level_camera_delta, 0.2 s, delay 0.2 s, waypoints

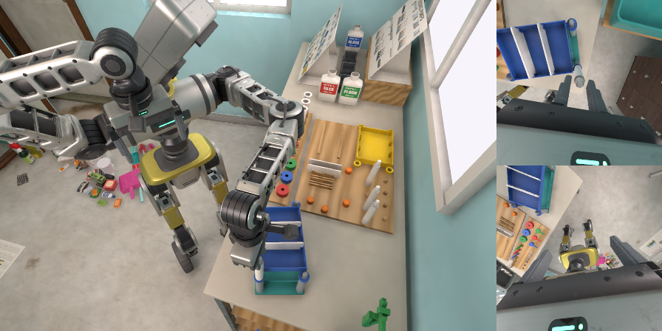R -216 430 402, 0 100 0, -85 0 -52, 110. L -2 643 231, 14 99 -6, -35 -1 -94, 29. Base. Camera 929, -3 78 62, 100 4 0

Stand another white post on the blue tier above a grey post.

R500500500 L522444516501501500505 B499500500
